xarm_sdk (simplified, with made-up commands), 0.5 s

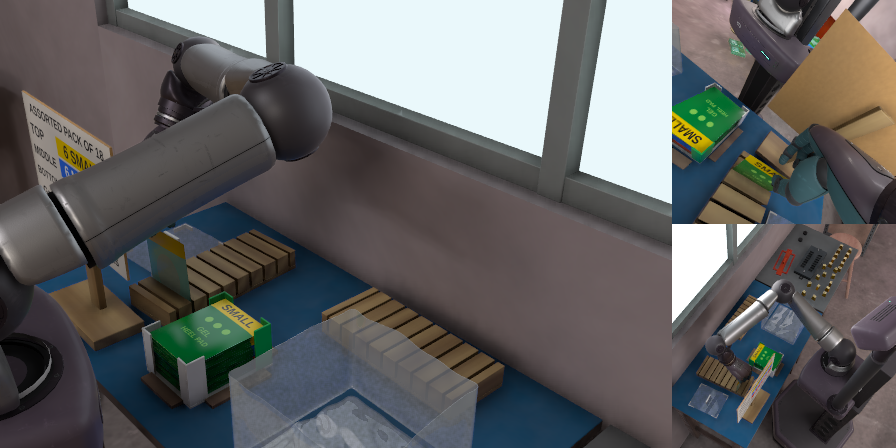R 333 313 146, 4 1 -100, -95 -29 -4, 8, tips 15 31 124, 16 63 125, 6 44 74, -10 40 65, -22 40 59. Base. Camera 51 -711 707, 43 77 -48, 87 -49 1
arm.set_servo_cartesian([332.9, 313.2, 146.2, -177.6, -0.2, -72.9])
arm.set_gripper_position(69)
arm.move_thumb(15.1, 30.5, 123.8)
arm.move_index(15.8, 62.8, 124.8)
arm.move_middle(6.1, 43.9, 73.6)
arm.move_ring(-10.2, 40.0, 65.4)
arm.move_little(-21.7, 39.6, 58.7)
base.move(0.0, 0.0, 0.0)

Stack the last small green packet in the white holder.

arm.set_servo_cartesian([335.3, 313.2, 129.3, -177.8, -0.2, -72.9])
arm.set_gripper_position(0)
arm.move_thumb(15.2, 37.9, 122.6)
arm.move_index(16.8, 54.3, 123.8)
arm.move_middle(6.1, 43.6, 73.3)
arm.move_ring(-10.0, 39.9, 65.1)
arm.move_little(-21.2, 38.8, 58.7)
base.move(0.1, 0.0, 0.0)
